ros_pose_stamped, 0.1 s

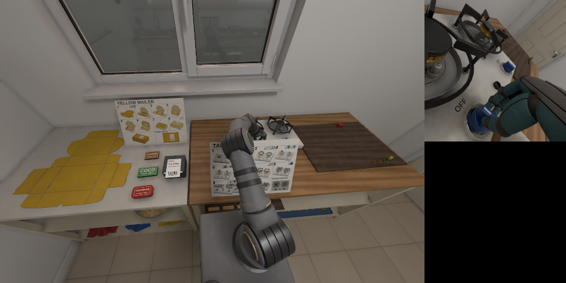R 566 -191 94, 0 -3 -100, 0 -100 3, 7, tips 13 28 104, 20 47 105, 5 48 105. Base. Head -6 49. Camera 18 151 754, 66 -7 -75, -10 -100 0
pose: {position: {x: 0.5659, y: -0.1913, z: 0.0939}, orientation: {x: 1.000, y: 0.002, z: -0.001, w: 0.017}}
gripper: {position: 0.0069}
thumb: {thumb_x: 0.0129, thumb_y: 0.0276, thumb_z: 0.1040}
index: {index_x: 0.0204, index_y: 0.0466, index_z: 0.1050}
middle: {middle_x: 0.0053, middle_y: 0.0476, middle_z: 0.1049}
base: {forward: 0.0000, left: 0.0000, turn_left: 0.000}
head: {pan: -0.099, tilt: 0.851}

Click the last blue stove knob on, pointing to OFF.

pose: {position: {x: 0.5659, y: -0.1918, z: 0.0871}, orientation: {x: 1.000, y: 0.002, z: -0.001, w: 0.017}}
gripper: {position: 0.0000}
thumb: {thumb_x: 0.0150, thumb_y: 0.0428, thumb_z: 0.0989}
index: {index_x: 0.0184, index_y: 0.0382, index_z: 0.1014}
middle: {middle_x: 0.0050, middle_y: 0.0407, middle_z: 0.1018}
base: {forward: 0.0000, left: 0.0002, turn_left: 0.000}
